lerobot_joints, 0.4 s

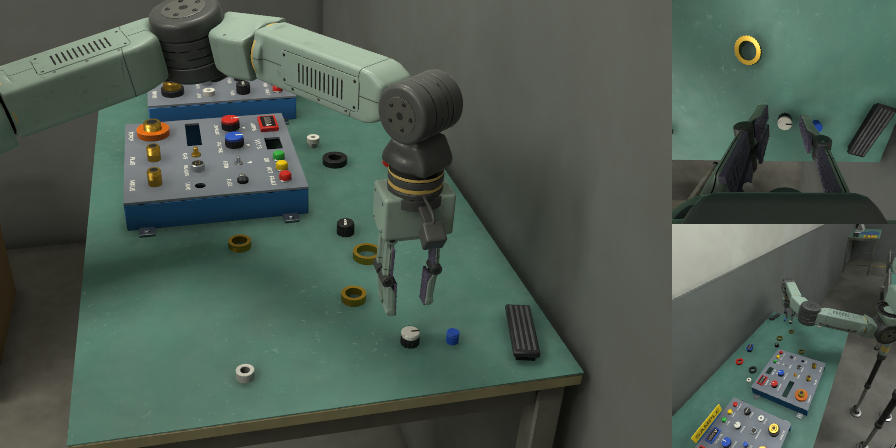R joints -6 101 92 80 79 90 33, 710 -338 66, 0 0 -100, 95 -31 0, 38. Torso joints 620. Base. Camera 220 -1000 664, 43 74 -52, 87 -50 1
{"j1.pos": -5.6, "j2.pos": 101.1, "j3.pos": 92.2, "j4.pos": 80.3, "j5.pos": 78.5, "j6.pos": 89.9, "j7.pos": 33.5, "grip.pos": 32, "t1.pos": 620.1, "forward.pos": 0.0, "left.pos": 0.0, "turn_left.pos": 0.0}

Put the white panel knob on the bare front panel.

{"j1.pos": -2.7, "j2.pos": 99.5, "j3.pos": 93.6, "j4.pos": 77.9, "j5.pos": 80.0, "j6.pos": 88.3, "j7.pos": 33.2, "grip.pos": 32, "t1.pos": 620.1, "forward.pos": 0.1, "left.pos": 0.0, "turn_left.pos": 0.0}
